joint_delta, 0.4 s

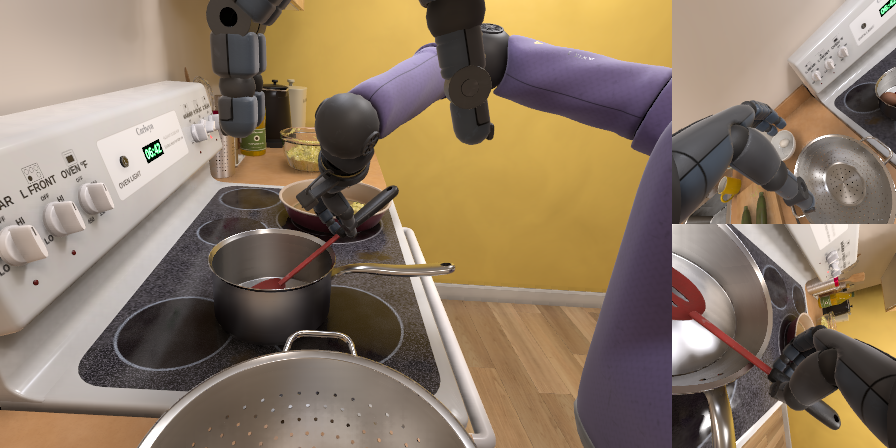R joints 111 43 -116 98 75 -107 98, 481 -363 121, -42 -20 -89, 53 -85 -6, 13, tips 16 25 105, 26 53 106, 7 53 106. L joints 118 14 -80 91 77 -97 75, 495 16 347, 0 0 -100, -100 0 0, 83, tips 17 11 104, 26 -92 107, 7 -92 107. Torso joints 380. Camera 506 200 373, -2 -91 -41, -100 -1 7

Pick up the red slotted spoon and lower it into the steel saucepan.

R498498500495498501499487t501524491i500483491m500488495
